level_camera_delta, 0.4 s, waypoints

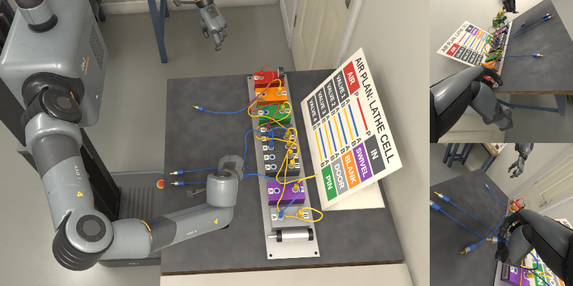R 3 1028 529, 17 98 7, 8 -9 99, 2, tips 16 31 108, 25 54 110, 6 45 63, -14 43 56. L -53 1015 1089, 0 100 1, -59 -1 80, 39, tips 17 -8 116, 27 -85 117, 6 -44 75, -13 -40 66. Base. Camera 1137, -4 84 54, 100 5 0

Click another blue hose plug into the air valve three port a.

R528483540509504466498t504520489i499481485m500500501r500500500 L500500500500500500501t500501500i500500500m500500500r500500499 B500500500
